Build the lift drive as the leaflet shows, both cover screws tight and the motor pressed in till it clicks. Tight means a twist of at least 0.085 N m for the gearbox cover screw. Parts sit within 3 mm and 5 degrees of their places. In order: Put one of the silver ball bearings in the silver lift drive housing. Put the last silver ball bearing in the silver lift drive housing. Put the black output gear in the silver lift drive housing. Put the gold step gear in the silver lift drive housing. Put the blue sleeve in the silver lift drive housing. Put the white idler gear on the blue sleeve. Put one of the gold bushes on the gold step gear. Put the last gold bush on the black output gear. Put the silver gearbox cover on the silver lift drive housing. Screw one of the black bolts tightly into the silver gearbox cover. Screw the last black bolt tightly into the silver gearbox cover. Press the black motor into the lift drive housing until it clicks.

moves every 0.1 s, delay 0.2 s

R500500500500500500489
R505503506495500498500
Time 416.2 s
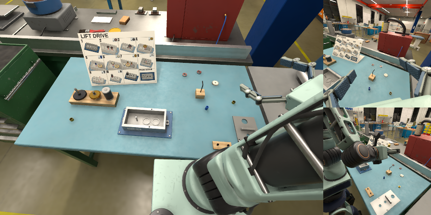C557 R579580335468533589583465543138e540495261

R514508514487499495477
R517516529477498490500
R515523544470496484485
R504525554470492479500
R493524558474488476483
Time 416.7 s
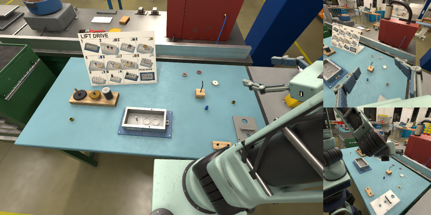C557 R586586346472563572576469557109e539495263

R482523556480483476500
R474522554484477477482
R469522552487472479500
R466523551489469481483
R464523548490466484500
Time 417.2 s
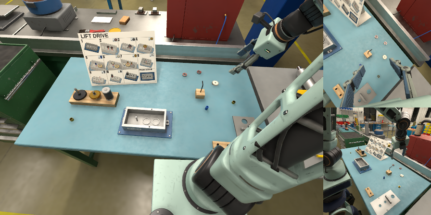C557 R577598376486593535535472589081e548498281

R463523547491464486483
R462525547492462488500
R461526546493460490486
R461526544494457492500e498541554
R461527543495454494500e495546552
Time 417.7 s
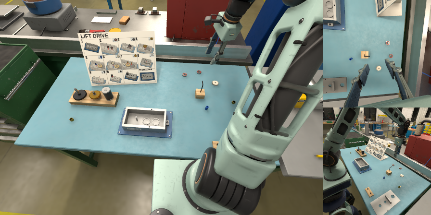C557 R557611402495599510464489593052e551514312

R464530542496451495500e492551549
R468532539498449497500e489554544
R477528530499454499500
R487520520500464500500
R494511511501479500500
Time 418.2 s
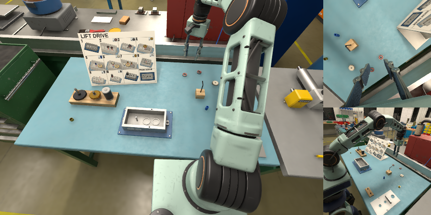C557 R539626423500600499405500531050e546541337

R499504504501492500500
R500500501501498500500
hold
R500500500
R501502501
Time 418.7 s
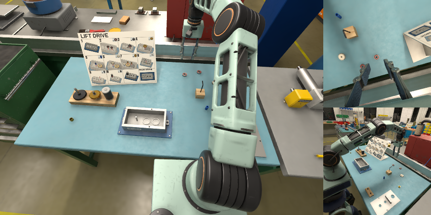C557 R538629426500600500401500511050e545546340

R503505502
R504513503501501500500
R504522504
R502529502
R501532501
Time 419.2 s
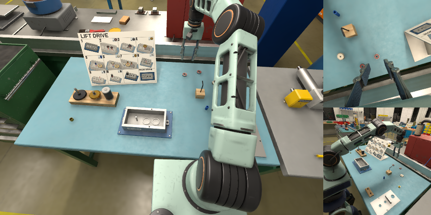C557 R539634427500600501401500512050e546548341

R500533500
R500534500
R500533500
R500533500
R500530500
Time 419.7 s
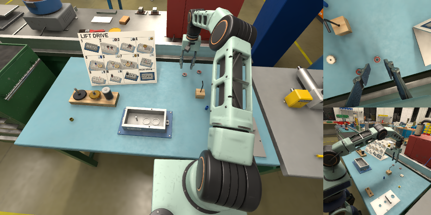C557 R539652427500600500401500512050e546556344

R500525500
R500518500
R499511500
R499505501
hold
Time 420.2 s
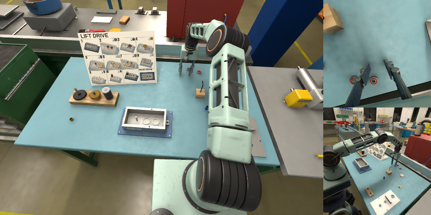C557 R539664427500600500401500512050e546562346

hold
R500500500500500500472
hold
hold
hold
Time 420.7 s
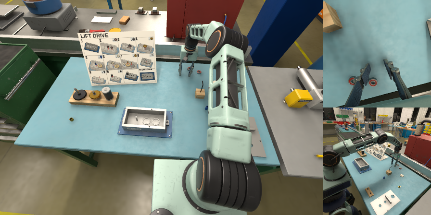C557 R539665428500600501401500512040e546562346

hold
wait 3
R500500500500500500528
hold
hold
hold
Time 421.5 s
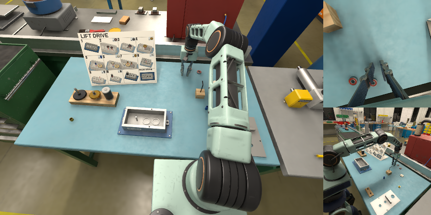C557 R539665428500600501401500512027e546562346

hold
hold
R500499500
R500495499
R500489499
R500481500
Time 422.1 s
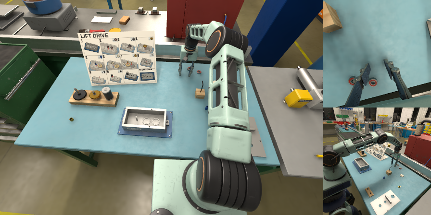C557 R539664427500600501401500512050e546562346

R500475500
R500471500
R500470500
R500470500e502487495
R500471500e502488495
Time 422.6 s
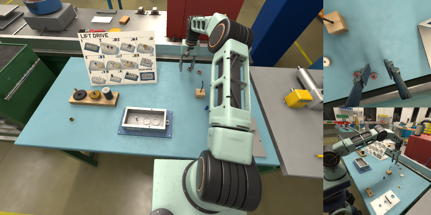C557 R539652427500600501401500512050e546554343

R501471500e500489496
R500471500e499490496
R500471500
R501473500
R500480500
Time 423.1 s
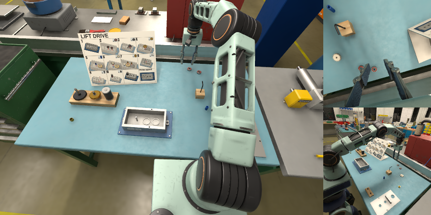C557 R539636427500600501401500512050e546548341

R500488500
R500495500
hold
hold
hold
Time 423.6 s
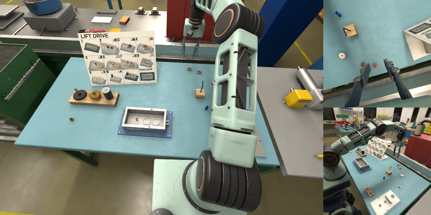C557 R539628427500600501401500512050e546547340

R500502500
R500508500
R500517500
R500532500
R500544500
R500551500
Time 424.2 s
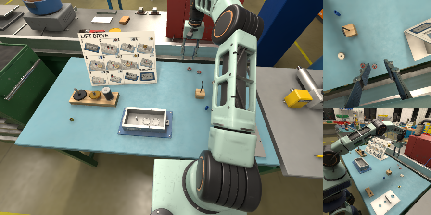C557 R539634427500600500401500512050e546549341

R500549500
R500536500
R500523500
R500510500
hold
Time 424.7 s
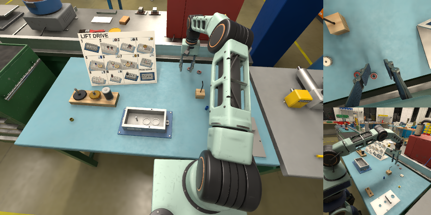C557 R539657427500600500401500512050e546559345

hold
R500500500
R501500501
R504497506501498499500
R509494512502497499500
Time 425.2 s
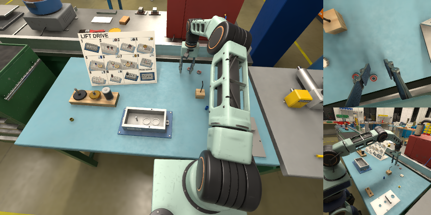C557 R539659427500600501401500512050e546559345

R515495522504495500500
R520499528505494500500
R519504525504494500500
R512507517503496500500
R505506509
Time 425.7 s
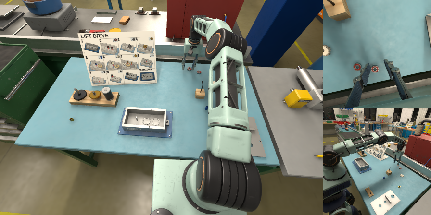C557 R547657437501600506400500504050e546570348

R502502503
R500500500501500499500
hold
R500500500
hold
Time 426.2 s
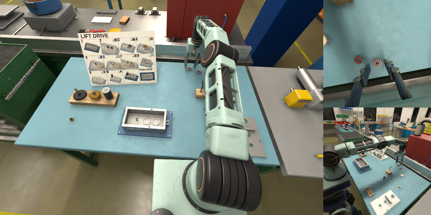C557 R549659440501600508400501501050e546573348

R500503500
R500507500
R500510501
R500511501
R500509500
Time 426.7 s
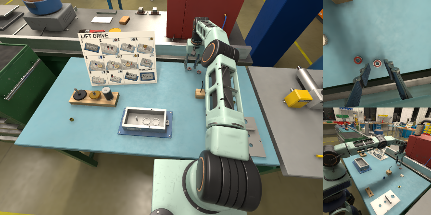C557 R549661440501600508400501501050e546575348

R500506500
hold
hold
R500500500500500500472
hold
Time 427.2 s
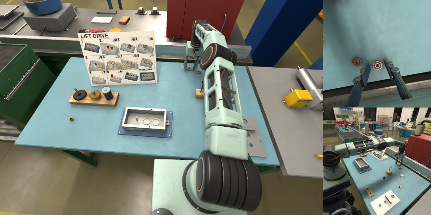C557 R549664441501600508400501501050e545577349

hold
hold
hold
hold
hold
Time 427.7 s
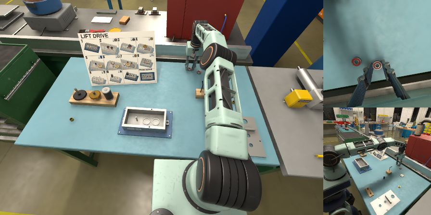C557 R549664441501600508400501501031e545577349

hold
R499495499500499500500
R498490496500497500500
R492485486500490500500
R486483473500482500500e519446485
R479483460500473500500
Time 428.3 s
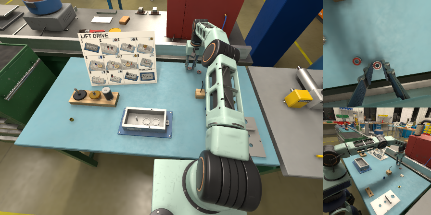C557 R547661438501600509400501495031e547569347

R474486451499467501500
R472489446499465501500
R471490445498464500500
R471490446498463500500
R470490445498462500500
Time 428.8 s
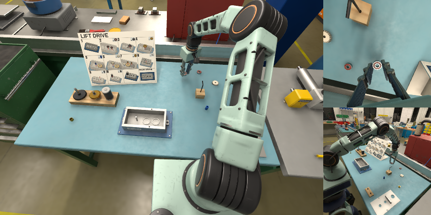C557 R534653413496600509420502441031e556540334

R470490444499462500500
R471490445499463500500e508479480
R470490445498463500500
R471490447498464500500
R470490446498463501500
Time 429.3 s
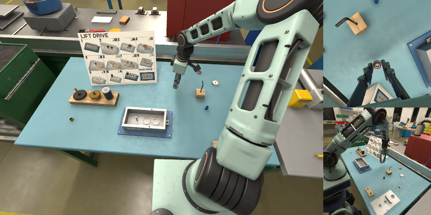C557 R518648384494600504477503403031e559525322

R470490445498462501500
R471492446499463500500
R470494447499464500500
R470498448499465500500
R473502452499467500500e495499502
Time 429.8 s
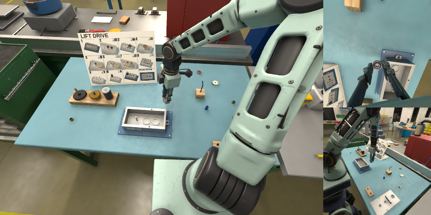C557 R502643355494600499545502410031e557516313

R478510462498473500500
R485518475498483500500
R493525488499492501500
R498528496
R500524499
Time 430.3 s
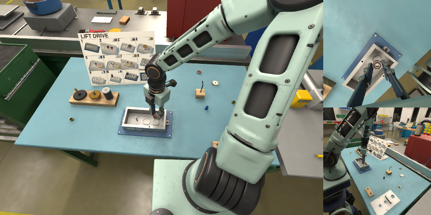C557 R492651337496600495577500436031e553519318

R500515501
R500507500
hold
hold
hold
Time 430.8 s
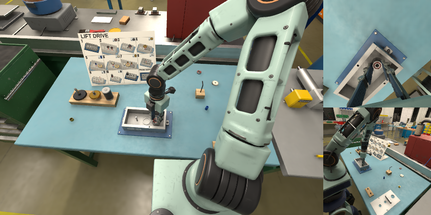C557 R492658337495600495577501436031e550522322

R501502501503500497500
R501504501505500496500
R499504500505500497500
R500503499502500498500
R500502499501500499500
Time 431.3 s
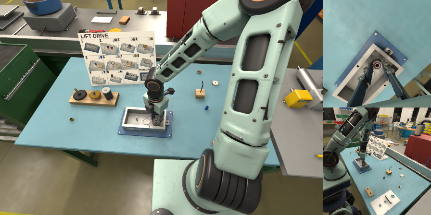C557 R492659337499600500577501436031e544520322

R499502498
hold
R499502499499500500500
R499501501
R499501501498500501500
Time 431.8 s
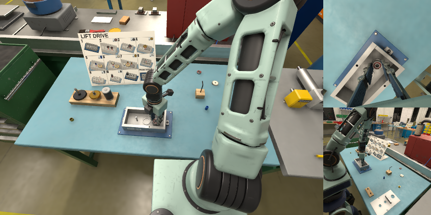C557 R491660337500600501577501436031e542520322

R500501501497500502500
R501501501497500503500
R501502501498500503500
R501502501498500502500
hold
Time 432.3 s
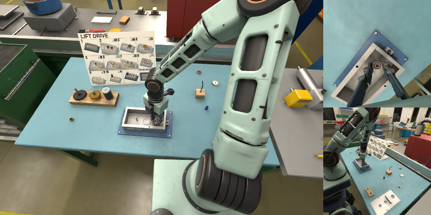C557 R491660337496600496577501436031e547523324

hold
R501501500500500500514
R501500500500500500506
hold
hold
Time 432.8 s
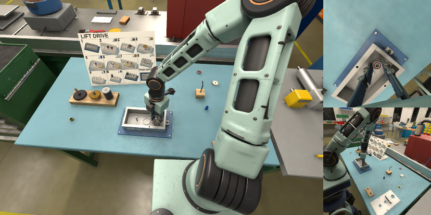C557 R492660337495600495577500436037e548523324

hold
R500494500
R500486500
R500476500
R501470501
R506470509
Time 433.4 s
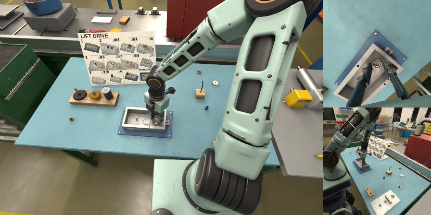C557 R492656337496600495577500436037e550520320

R514475518500499500503
R524485532500499500500
R533494544501499499503
R538500551501499499500e525518508
R539502553501498499500e524521510
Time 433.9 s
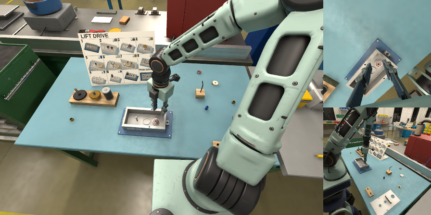C557 R500644347496600496577501437041e560518315

R540505553501498499500e520522512
R539507553502499498505e516522513
R539508552502499498500
R539508552502499499500
R539508553502499499500
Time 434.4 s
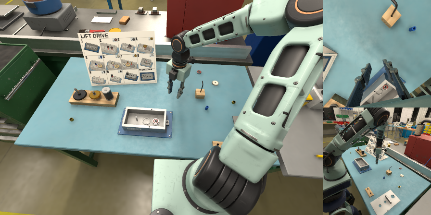C557 R521646375498600497579500439047e571531321

R539508553503498498503
R539508553
R538508552502499498500
R537508552502499498500
R538509553503498498500
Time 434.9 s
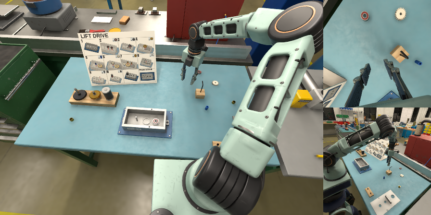C557 R542650403500600499581500441050e573547331

R535511549
R532513546503499499500
R523513535
R516512524502499498500
R508507513
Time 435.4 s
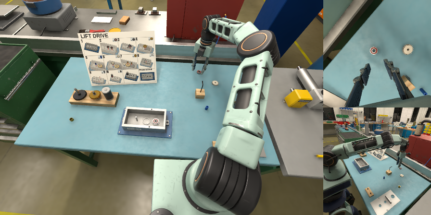C557 R562655428501600501582500443050e564570343

hold
hold
hold
R500504501
R500508502
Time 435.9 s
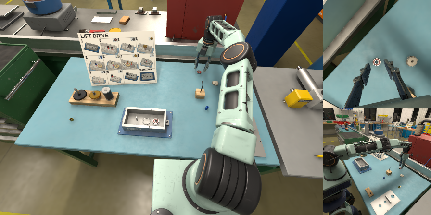C557 R565657433502600502582499443050e561575345

R500512502
R500513502
R499511501
R499507501
R500502501501500500500
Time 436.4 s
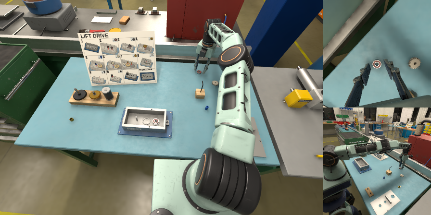C557 R565662433502600502582499443050e560579346

hold
hold
R500500500500500500472
hold
hold
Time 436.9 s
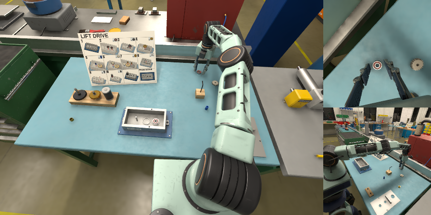C557 R565664434503600503583500443050e560579345

hold
hold
hold
hold
hold
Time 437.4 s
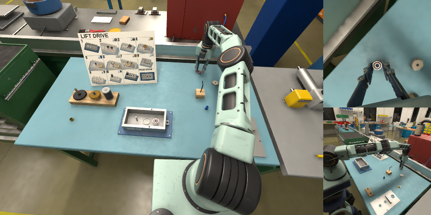C557 R565664434503600503582500443030e560579345

R499496499
R496491496
R489485488500501500500e517475491
R481483478e524466486
R471484467
R464488458499501501500
R461490454
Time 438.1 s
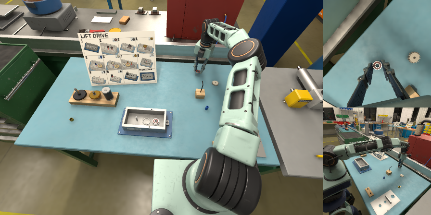C557 R559658427503600504582499443030e569563339

R460490453499501501500
R460490454
R459490454498502501500
R460490455e493473488
R459490454e491474488
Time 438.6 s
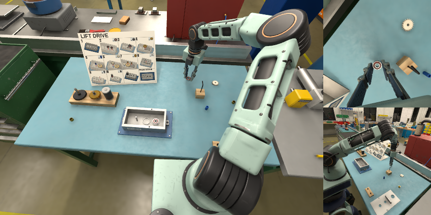C557 R537652403503600504581500441030e570542330

R459490454499501500500e488475488
R459491455
R459490455499501501500
R460490455499502501500
R460491455
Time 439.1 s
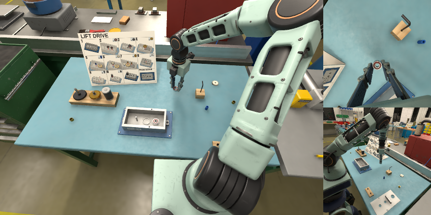C557 R516647379503600504580500440030e563528323

R460492456499501500500
R460495456
R460497455499501500500e476489496
R461500456
R465504461499501501500
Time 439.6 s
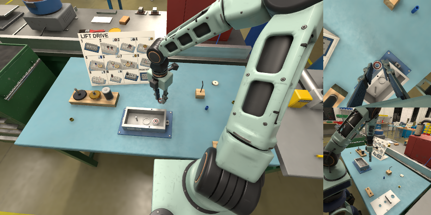C557 R494643354502600504578500437030e549518318

R473512470
R482519481
R492525492
R497528498
R500522500
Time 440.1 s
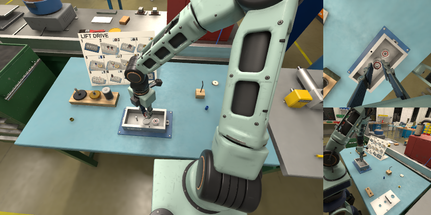C557 R479650338502600503577500437030e537519321

R501514500
R500506500
hold
hold
hold
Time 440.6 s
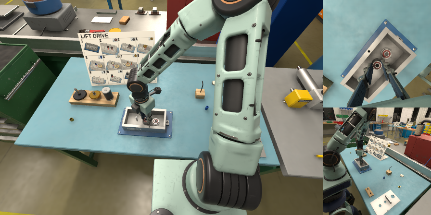C557 R479658338501600502577501437030e534523325

R500500500503500497500
R500501500506500495500
R500502500505500496500
R500503500
R500502499
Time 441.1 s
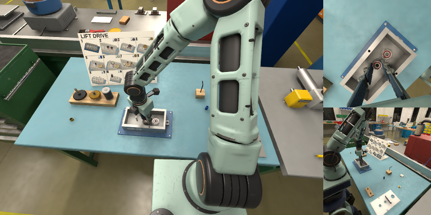C557 R479659338506599508577501437030e529521323

R499501498500500500500
R499502498
R500501499
R501501499
R501501499499500501500
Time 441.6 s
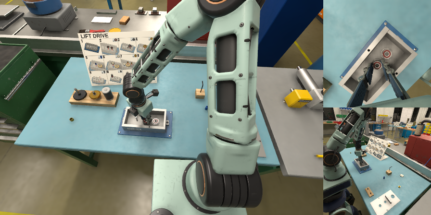C557 R478659338506599509577501436030e528521323

R501501500497500502500
R501501501496500503500
R501502501497500502500
R500502501498500502500
hold
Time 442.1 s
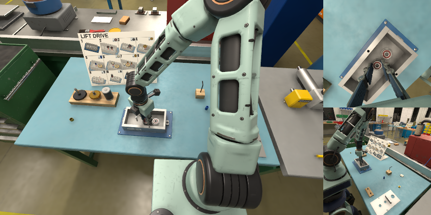C557 R479660338503600504577501437030e532523325

hold
hold
R500500500500500500515
R500500500500500500507
hold
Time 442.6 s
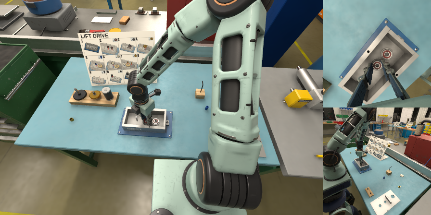C557 R479660338502600503577501436031e533523325

hold
hold
hold
R500494500
R500487500
R500477500e512490489
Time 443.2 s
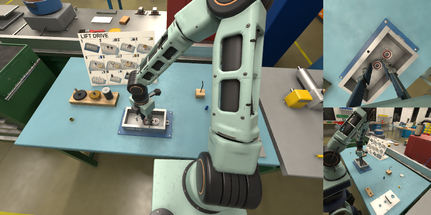C557 R479659338502600503577501436037e533523325

R499470500
R492467503501497500500
R482470507502492501503
R466477514503485503503
R453483519504479504496
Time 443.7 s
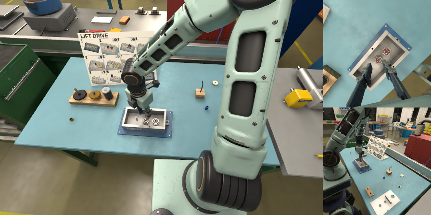C557 R475644339501600506581503441040e537516318

R443487522506475504500
R440488523507474504495
R440488523508474503500e476520518
R440488523509474503500e475520517
R440491523510474503500
